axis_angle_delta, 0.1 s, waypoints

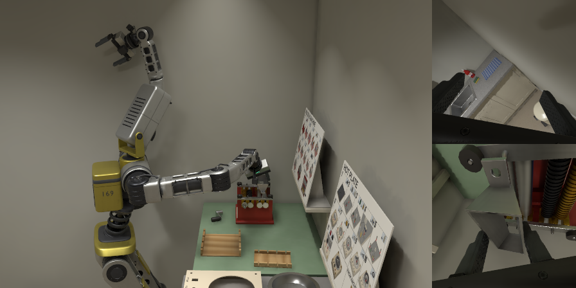R 635 36 1043, 46 46 -76, -89 28 -37, 47. L -21 277 1624, -78 47 -42, 59 31 -75, 110. Base. Camera -58 -1789 1806, 24 93 -29, 97 -25 -1

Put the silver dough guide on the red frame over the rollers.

right position: -0.1 0.2 -0.5; rotation: 0.60 -0.74 -0.30 0.2; gripper: 3.7
left position: 0.0 0.0 0.0; rotation: -0.02 0.15 -0.99 0.5
